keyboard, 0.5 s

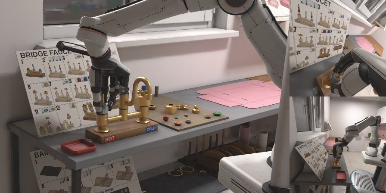R -116 445 1514, 0 100 -1, 33 1 95, 35, tips 21 36 177, 34 91 178, 9 92 178, -14 57 94, -30 55 84. Base. Camera 559, 1 26 97, 100 -4 0

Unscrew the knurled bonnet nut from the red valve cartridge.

> r1 w1 q33 x3 thumb 0 2 0 index 1 0 0 middle 0 -5 0
